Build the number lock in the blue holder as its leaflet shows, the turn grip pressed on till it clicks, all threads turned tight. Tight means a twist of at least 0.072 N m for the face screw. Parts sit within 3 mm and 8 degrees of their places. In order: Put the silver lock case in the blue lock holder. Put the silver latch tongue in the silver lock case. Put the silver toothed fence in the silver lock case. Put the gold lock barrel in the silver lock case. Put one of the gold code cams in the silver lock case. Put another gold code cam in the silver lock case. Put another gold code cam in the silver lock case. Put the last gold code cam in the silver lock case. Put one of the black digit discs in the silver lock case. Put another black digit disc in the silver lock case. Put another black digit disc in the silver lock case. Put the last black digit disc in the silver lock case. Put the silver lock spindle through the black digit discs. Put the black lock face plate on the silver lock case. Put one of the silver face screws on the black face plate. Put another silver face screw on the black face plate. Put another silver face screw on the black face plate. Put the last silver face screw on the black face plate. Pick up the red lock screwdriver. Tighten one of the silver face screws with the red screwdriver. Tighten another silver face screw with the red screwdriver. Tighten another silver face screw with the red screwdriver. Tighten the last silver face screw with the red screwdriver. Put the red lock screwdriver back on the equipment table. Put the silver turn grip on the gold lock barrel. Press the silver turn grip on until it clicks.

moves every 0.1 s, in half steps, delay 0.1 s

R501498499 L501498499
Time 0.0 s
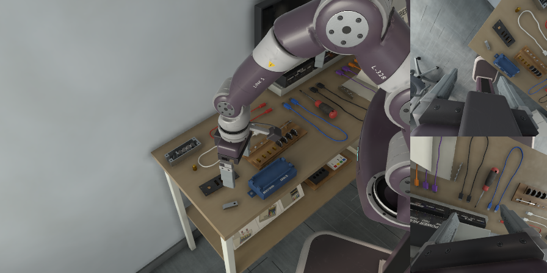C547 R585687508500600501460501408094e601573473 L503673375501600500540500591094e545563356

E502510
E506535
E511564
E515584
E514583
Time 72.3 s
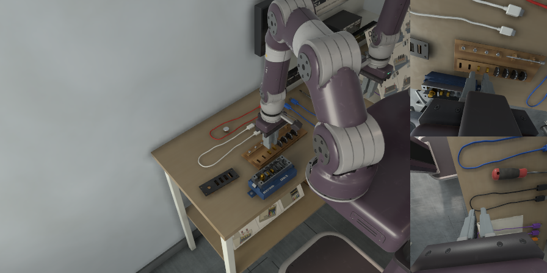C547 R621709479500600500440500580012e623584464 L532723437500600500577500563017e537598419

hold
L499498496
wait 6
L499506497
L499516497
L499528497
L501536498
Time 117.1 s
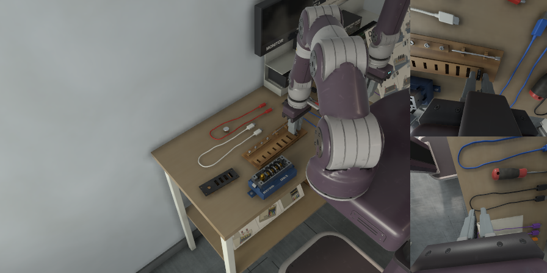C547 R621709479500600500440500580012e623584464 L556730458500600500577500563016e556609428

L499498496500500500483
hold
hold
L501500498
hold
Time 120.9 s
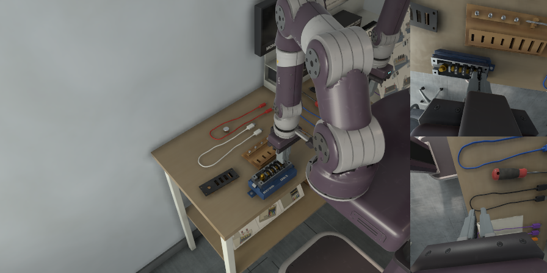C547 R621709479500600500440500580012e623584464 L540720417500600500580500560007e541592414

L499508497
L499506497
L501504498
L501502496
hold
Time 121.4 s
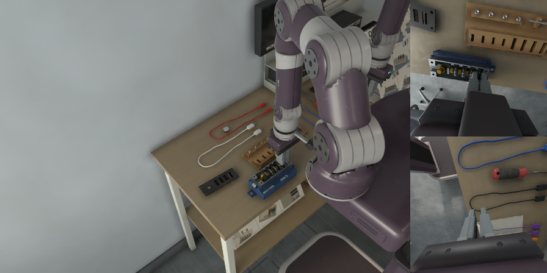C547 R621709479500600500440500580012e623584464 L539722417500600500580500560007e540594415

L499500497
hold
hold
hold
L501498498500500500510
L501498498500500500504
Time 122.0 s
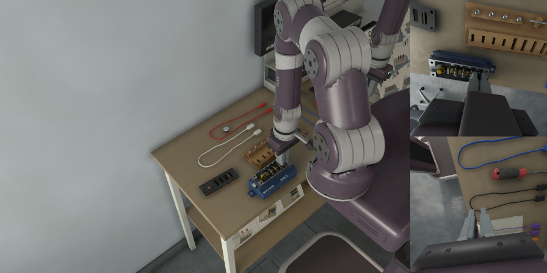C547 R621709479500600500440500580012e623584464 L539722417500600500580500560007e540595415

L501496498
L501488496
L501478498
L503474510500506500500
L508474524500510500512
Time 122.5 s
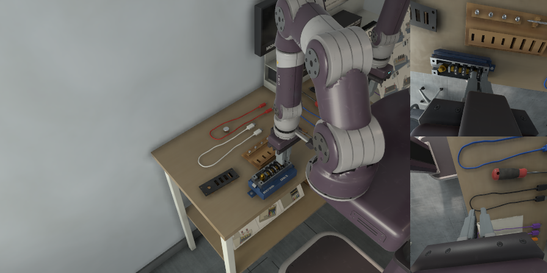C547 R621709479500600500440500580012e623584464 L540720417500600500580500560011e541592414

L513482541500512500500
L516490550500512500500
L514496545500520500500
L510498531500532500500
L511498529500546500500
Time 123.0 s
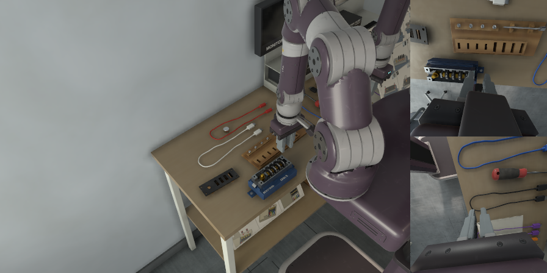C547 R621709479500600500440500580012e623584464 L543716428500600500587500549023e545590415

L511498534502552501500
L513498536502548501500
L514500539500542500500
L518502553500544500500
L521500567500548500500
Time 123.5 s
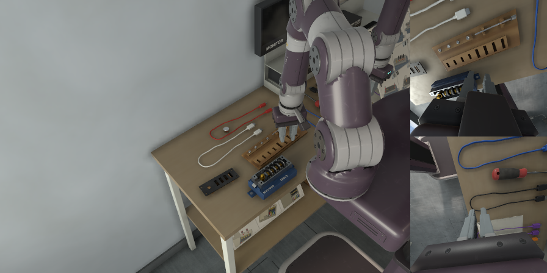C547 R621709479500600500440500580012e623584464 L546716437500600500600500509023e548592418

L524500572500550500500
L521500567502548501500
L518500553503544499500
L513500541503540499500
L511500536502546501500
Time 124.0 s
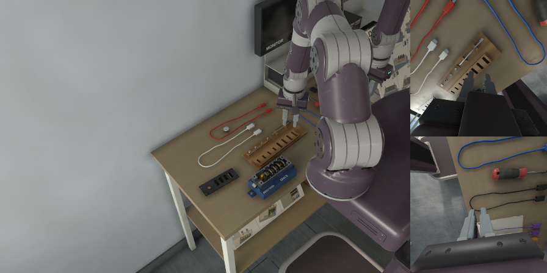C547 R621709479500600500440500580012e623584464 L551717455500600499594500466023e553597423

L511502534502550501500
L510502531500544500500
L509502529500534500500
L511506540502524501500
L516512550502516501500
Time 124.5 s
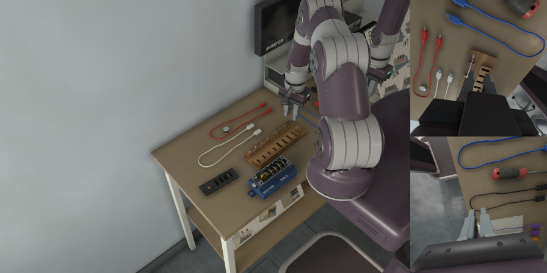C547 R621709479500600500440500580012e623584464 L554718465500600499573500432023e555602426

L514518543500512500500
L508520524501512498500
L503516510503510499500
hold
L501500498
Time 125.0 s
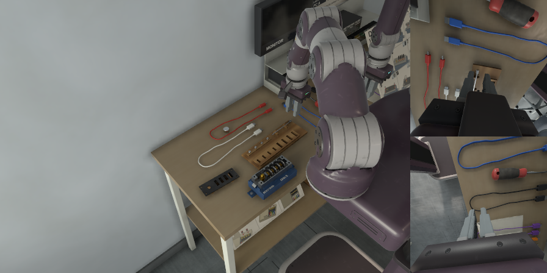C547 R621709479500600500440500580012e623584464 L557723474500600499564499423023e557611430

hold
hold
hold
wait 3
L499506497
L499516497
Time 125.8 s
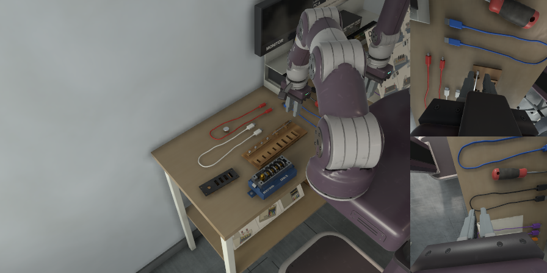C547 R621709479500600500440500580012e623584464 L557723474500600500564500423023e557611430

L499532497
L499542497
L499540497
L499530497
L499518497
